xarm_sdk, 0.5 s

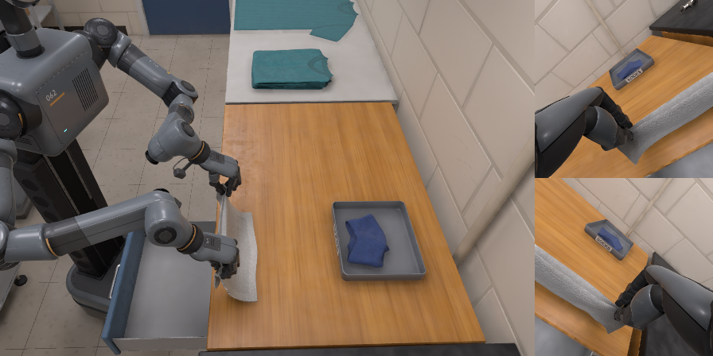R 665 -270 1012, 0 -1 -100, 94 34 0, 2, tips 16 32 124, 24 50 125, 6 50 125, -13 47 121. L 587 -48 1014, 1 0 -100, -93 -36 -1, 1, tips 16 -34 124, 24 -51 125, 6 -53 126, -13 -48 121. Base. Camera 912 -705 1855, -20 65 -74, 95 30 0
right.set_servo_cartesian([665.4, -269.7, 1012.4, 180.0, 0.4, 109.7])
right.set_gripper_position(16)
right.move_thumb(16.1, 31.7, 124.0)
right.move_index(23.7, 49.7, 124.7)
right.move_middle(5.6, 50.3, 125.4)
right.move_ring(-12.6, 47.4, 120.9)
left.set_servo_cartesian([587.4, -47.7, 1013.7, -179.4, -0.4, -69.2])
left.set_gripper_position(12)
left.move_thumb(16.5, -34.0, 124.0)
left.move_index(23.8, -50.7, 125.0)
left.move_middle(5.6, -53.1, 125.7)
left.move_ring(-12.6, -47.9, 121.4)
base.move(0.0, 0.0, 0.0)

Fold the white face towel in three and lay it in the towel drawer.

right.set_servo_cartesian([575.4, -290.9, 1050.5, 180.3, 0.3, 108.7])
right.set_gripper_position(0)
right.move_thumb(22.2, 73.7, 103.1)
right.move_index(21.7, 26.2, 112.5)
right.move_middle(5.6, 36.8, 118.0)
right.move_ring(-13.0, 47.3, 120.9)
left.set_servo_cartesian([504.3, -71.7, 1052.7, -179.8, -0.3, -70.4])
left.set_gripper_position(0)
left.move_thumb(22.5, -74.9, 103.0)
left.move_index(21.7, -25.2, 111.8)
left.move_middle(5.6, -39.6, 118.2)
left.move_ring(-12.2, -47.9, 121.4)
